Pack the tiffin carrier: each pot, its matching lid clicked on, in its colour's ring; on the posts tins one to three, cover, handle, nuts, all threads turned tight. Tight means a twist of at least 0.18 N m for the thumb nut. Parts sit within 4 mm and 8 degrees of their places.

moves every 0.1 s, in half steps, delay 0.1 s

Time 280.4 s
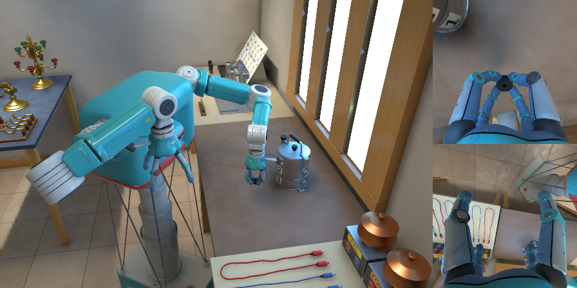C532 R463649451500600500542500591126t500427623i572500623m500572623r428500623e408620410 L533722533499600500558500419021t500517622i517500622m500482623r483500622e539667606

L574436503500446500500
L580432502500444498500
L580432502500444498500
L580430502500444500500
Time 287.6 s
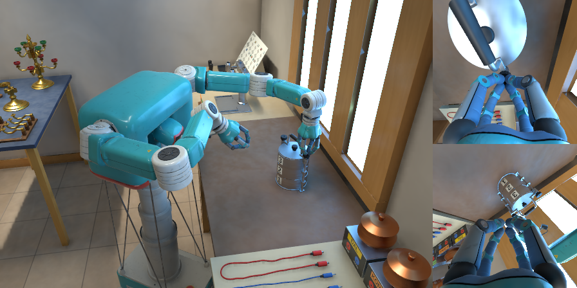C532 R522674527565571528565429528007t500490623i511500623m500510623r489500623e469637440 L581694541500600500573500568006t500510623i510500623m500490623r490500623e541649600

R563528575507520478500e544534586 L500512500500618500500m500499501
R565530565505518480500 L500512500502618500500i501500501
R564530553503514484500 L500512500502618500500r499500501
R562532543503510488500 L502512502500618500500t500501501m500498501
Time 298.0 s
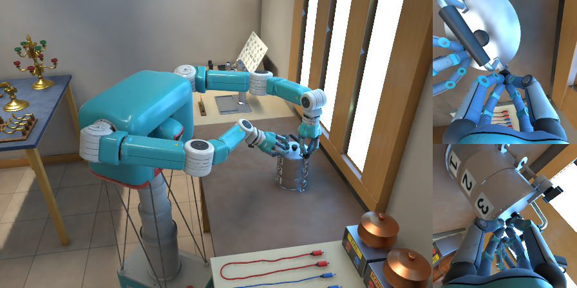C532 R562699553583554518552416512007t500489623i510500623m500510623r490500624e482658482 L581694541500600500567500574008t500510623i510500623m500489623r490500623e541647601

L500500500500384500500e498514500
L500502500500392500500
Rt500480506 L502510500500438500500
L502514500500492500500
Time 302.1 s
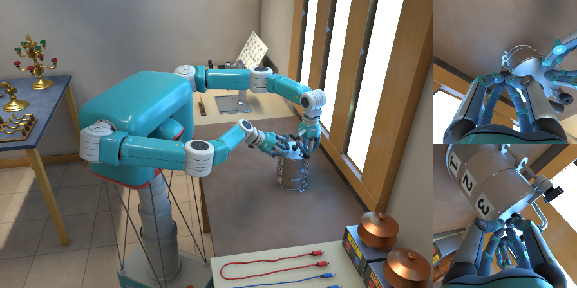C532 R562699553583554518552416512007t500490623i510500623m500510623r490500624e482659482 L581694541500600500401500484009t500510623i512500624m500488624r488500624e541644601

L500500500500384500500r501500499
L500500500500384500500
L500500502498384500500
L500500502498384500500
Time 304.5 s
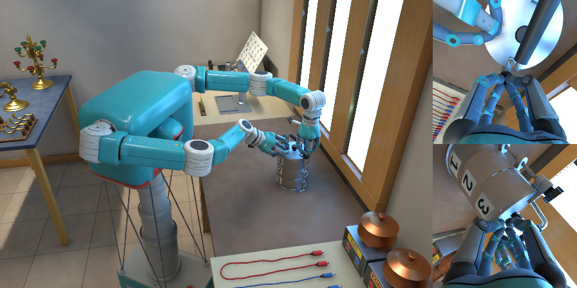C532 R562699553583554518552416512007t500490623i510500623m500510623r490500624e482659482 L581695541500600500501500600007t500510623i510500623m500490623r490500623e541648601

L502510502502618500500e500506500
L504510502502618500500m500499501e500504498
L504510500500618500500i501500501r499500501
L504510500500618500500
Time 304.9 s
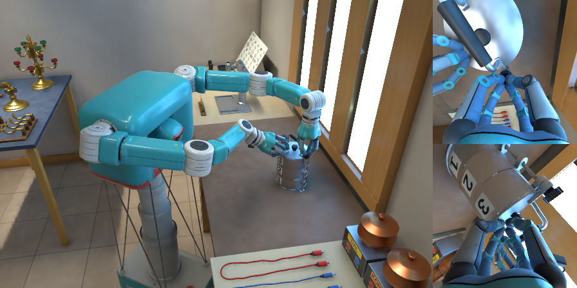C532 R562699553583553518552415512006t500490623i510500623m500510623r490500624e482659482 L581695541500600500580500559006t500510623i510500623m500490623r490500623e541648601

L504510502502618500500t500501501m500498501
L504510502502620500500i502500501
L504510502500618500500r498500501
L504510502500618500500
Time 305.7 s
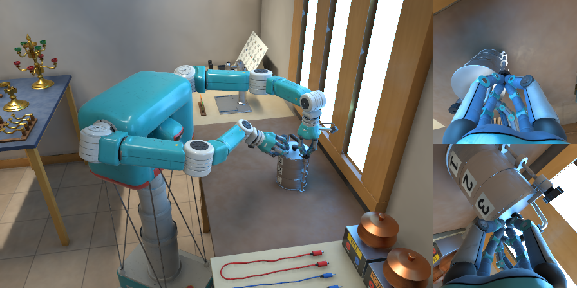C532 R562699553583553518552415512006t500490623i510500623m500510623r490500624e482659482 L581695541500600500545500411006t500509623i510500623m500490623r490500623e541647601

L502510502500618500500i503500501
L502510502500618500500
L502510502500618500500t500503501
L502510500502618500500
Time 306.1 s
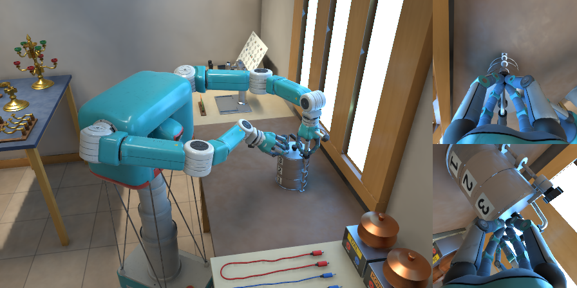C532 R562699553583553518552415512007t500490623i510500623m500510623r490500624e482659482 L581695541500600500461500408006t500509623i510500623m500490623r490500623e541646601

L504510500502618500500
L504510500500618500500m500497501
L502510502500618500500
L502510502500618500500t500499500
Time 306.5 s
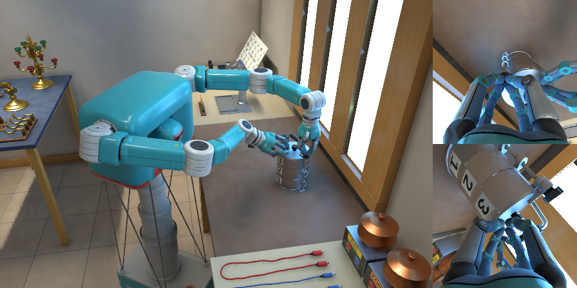C532 R562699553583553518552415512006t500490623i510500623m500510623r490500624e482659482 L581695540500600500404500471008t500511624i510500623m500490623r490500623e541645601

L502508502502610500500
L504508502502570500500
L504508500500528502500r497500502
Lt500499499m500497502
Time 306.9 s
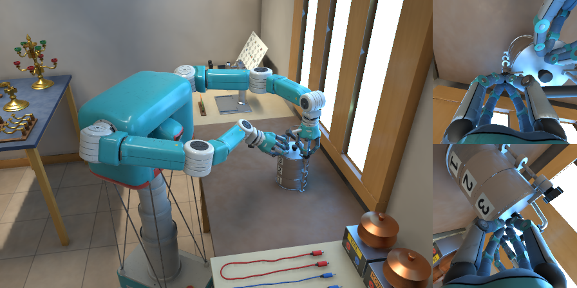C532 R562699553583553518552415512006t500490623i510500623m500510623r490500624e482659482 L581695541500600500409500541008t500511624i510500623m500490623r490500623e541645601

hold
L502508500502500500500i502500502
R500512500 L502500500502496500500t500498499
L502492502500484500500
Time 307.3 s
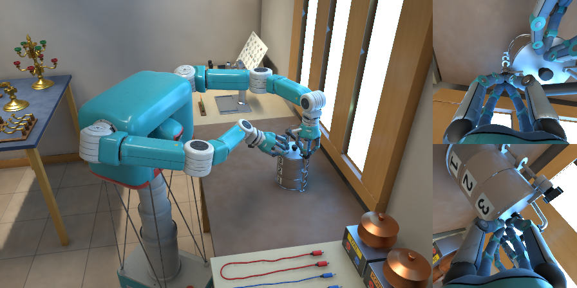C532 R562699553583553517552415512006t500490623i510500623m500510623r490500624e482659482 L581695541500600500410500543008t500511623i510500623m500490623r490500623e541645601

L502492502500446500500t500499500
L502494500500406500500i500500499m500500499r501500500
L500498500500388500500t500501501i499500499m500502499r502500499
Rt500482505 L500498500498384500500t500501500
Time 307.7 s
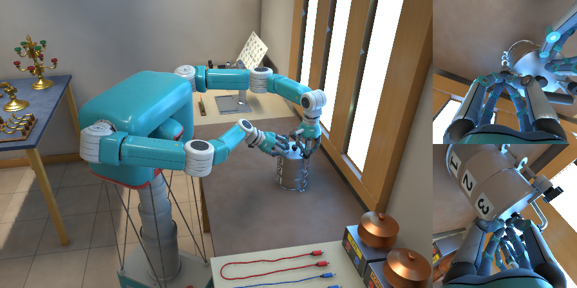C532 R562699553583554518552416512007t500490623i510500623m500510623r490500624e482659482 L581694541500600500400500505009t500510623i512500624m500488624r488500624e541644601

R498512500 L500498502498384500500
L502500502500384500500e500512498
L500500500500384500500
L500498500500384500500
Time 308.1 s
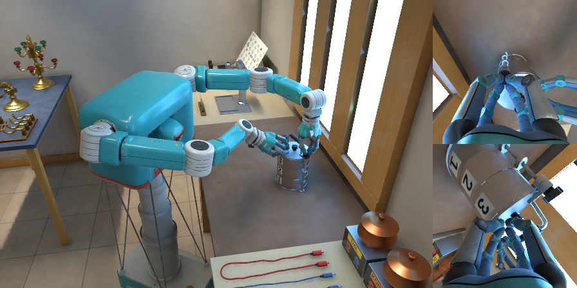C532 R562699553583554518552416512007t500490623i510500623m500510623r490500624e482659482 L581694541500600500432500427008t500510623i511500624m500489623r489500624e541645601

L500498500500384500500
Rt500483506 L500498500500384500500
L500500500500386500500
L500500502500384500500
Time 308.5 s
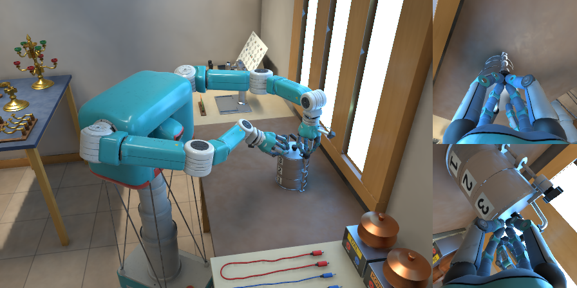C532 R562699553583554518552416512007t500490623i510500623m500510623r490500624e482659482 L581694541500600500501500400008t500511623i511500624m500489623r489500624e541646601

L500498500500384500500
L500498500500384500500
L500498500500386500500
L500498502500384500500
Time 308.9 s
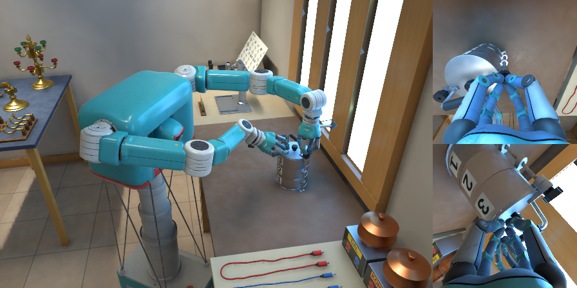C532 R562699553583554518552416512007t500490623i510500623m500510623r490500624e482659482 L581694541500600500577500436008t500511623i511500624m500489623r489500624e541646601

L500498500500384500500
L500500500500384500500
L500500500500384500500
L500498500500386500500
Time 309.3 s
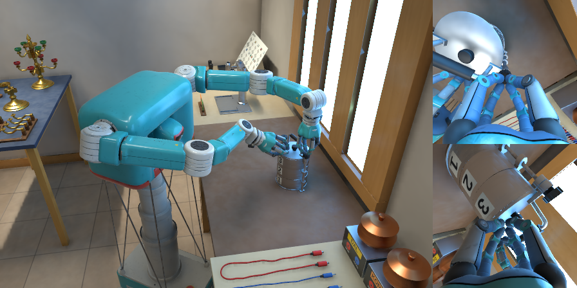C532 R562699553583554518552416512007t500490623i510500623m500510623r490500624e482659482 L581694541500600500596500529008t500511623i511500624m500489623r489500624e541647601

L500498500500384500500
L500498502500384500500
Rt500483505 L500498502500384500500
L502500502500394500500
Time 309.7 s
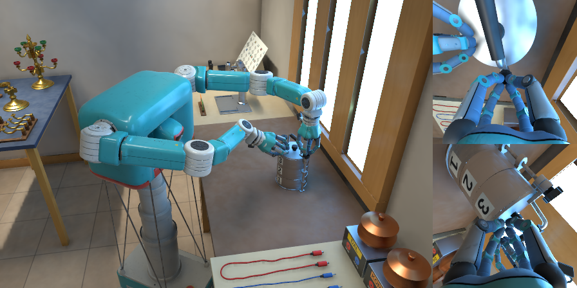C532 R562699553583554518552416512007t500490623i510500623m500510623r490500624e482659482 L581694541500600500550500587008t500511623i511500624m500489623r489500624e541647601

L502508500500438500500
L500516500500494500500
L500512500500552500500
L500512502500594500500
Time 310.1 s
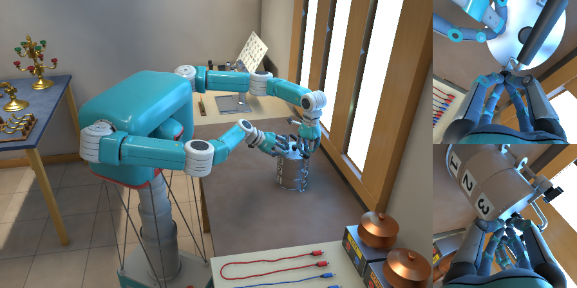C532 R562699553583554517552416512007t500490623i510500623m500510623r490500624e482659482 L581695541500600500495500600007t500511623i511500623m500490623r490500623e541648601

L500512502500614500500
L502512502502618500500
L502512502502618500500
L502512502502618500500
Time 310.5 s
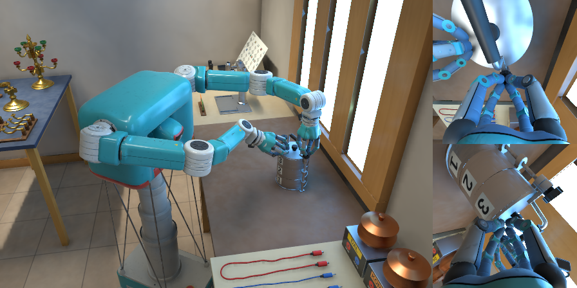C532 R562699553583553517552416512007t500490623i510500623m500510623r490500624e482659482 L581695541500600499558500582007t500510623i510500623m500490623r490500623e541647601

L502510502500618500500
L502510502500618500500t500500501i501500501
L504510502502618500500m500498501r498500501
Rt500484506 L504510502502618500500
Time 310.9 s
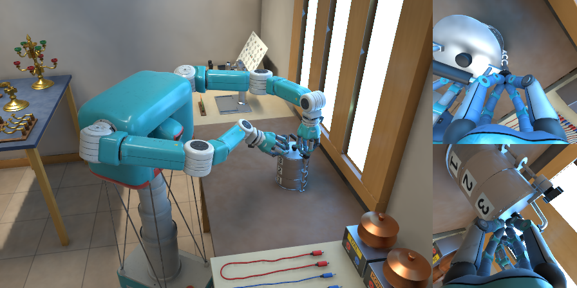C532 R562699553583553517552416512007t500490623i510500623m500510623r490500624e482659482 L581695541500600500600500498006t500510623i509500623m500491623r491500623e541647601

L502510500500620500500r498500501
L502510500500618500500
L502510500500618500500t500502501i502500501r497500501
Rt500484505 L502510500500620500500
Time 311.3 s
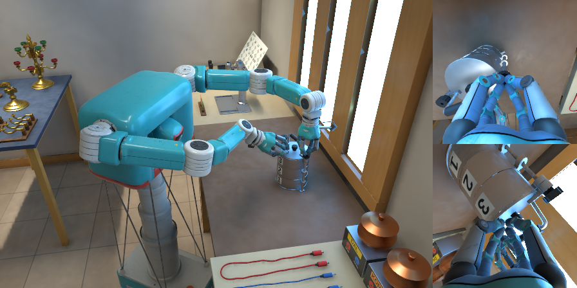C532 R562699553583553517552416512007t500490623i510500623m500510623r490500624e482659482 L581695541500600500563500423006t500509623i509500623m500490623r491500623e541646601

L502510502502620500500m500498501
L502510502502618500500t500503501
L502510502500618500500i503500501
L502510502500618500500
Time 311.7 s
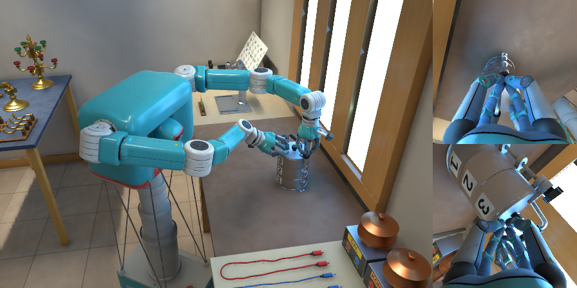C532 R562699553583553518552416512006t500490623i510500623m500510623r490500624e482659482 L581695540501600500481500402005t500509623i509500623m500490623r490500623e541645601

L502510502502618500500t500503501
L504510502502618500500
L504510502500618500500
L504510502500618500500
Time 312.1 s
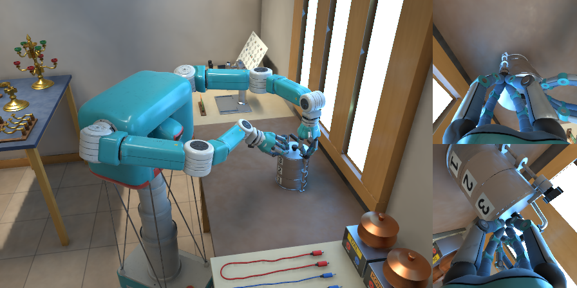C532 R562699553583553517552415512006t500490623i510500623m500510623r490500624e482659482 L581695541500600500413500451007t500510623i510500623m500490623r489500623e541645601

R500510500t500483505 L502510502502618500500t500499500r497500502
Rt500483504 L502510502502610500500i503500502m500497502
L504510502500570500500
L504510502500528502500
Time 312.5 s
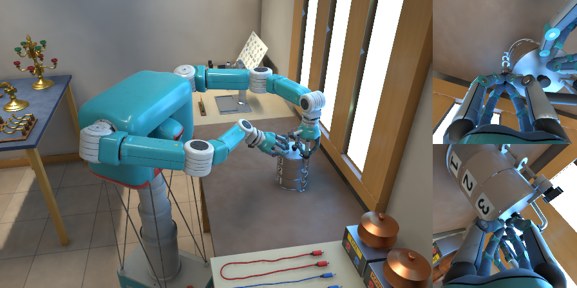C532 R562699553583554517552416512007t500490623i510500623m500510623r490500624e482659482 L581695541500600500405500532008t500511624i510500623m500490623r490500623e541645601

Rt500484505 Lt500498499m500496502
hold
L502508502500500500500r496500502
L502500502500496500500i504500502
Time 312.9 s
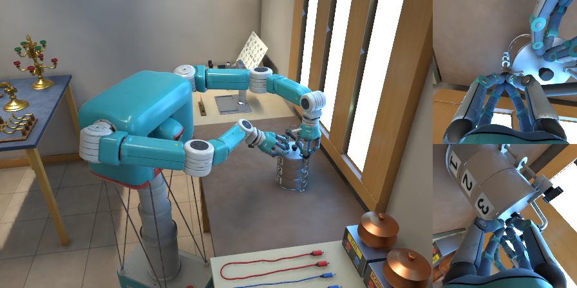C532 R562699553583553517552416512007t500490622i510500623m500510623r490500624e482659482 L581695541500600500410500543008t500512624i510500623m500491623r491500623e541645601

Rt500485506 L502492502500484500500t500497499
L502492500500444500500m500496502
L502494500500406500500t500499500i499500500m500500499r501500500e500508496
L500498500500388500500t500501500i498500499m500502499r502500499
